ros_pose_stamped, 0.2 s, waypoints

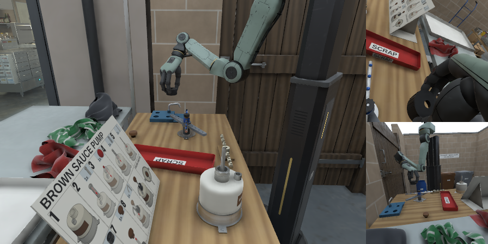R 509 139 242, 1 0 -100, -9 100 0, 48, tips 20 22 148, 31 89 150, 8 90 150, -14 52 67. Base. Camera -317 974 531, 62 -69 -38, -74 -67 1
pose: {position: {x: 0.5094, y: 0.1389, z: 0.2417}, orientation: {x: -0.044, y: 0.999, z: 0.000, w: 0.005}}
gripper: {position: 0.0483}
thumb: {thumb_x: 0.0198, thumb_y: 0.0224, thumb_z: 0.1485}
index: {index_x: 0.0308, index_y: 0.0892, index_z: 0.1498}
middle: {middle_x: 0.0084, middle_y: 0.0903, middle_z: 0.1501}
ring: {ring_x: -0.0136, ring_y: 0.0518, ring_z: 0.0671}
base: {forward: 0.0000, left: 0.0000, turn_left: 0.000}

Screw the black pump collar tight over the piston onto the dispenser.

pose: {position: {x: 0.4829, y: 0.1819, z: 0.2556}, orientation: {x: -0.057, y: 0.998, z: 0.005, w: 0.001}}
gripper: {position: 0.0337}
thumb: {thumb_x: 0.0204, thumb_y: 0.0396, thumb_z: 0.1458}
index: {index_x: 0.0296, index_y: 0.0818, index_z: 0.1487}
middle: {middle_x: 0.0082, middle_y: 0.0801, middle_z: 0.1478}
ring: {ring_x: -0.0135, ring_y: 0.0519, ring_z: 0.0671}
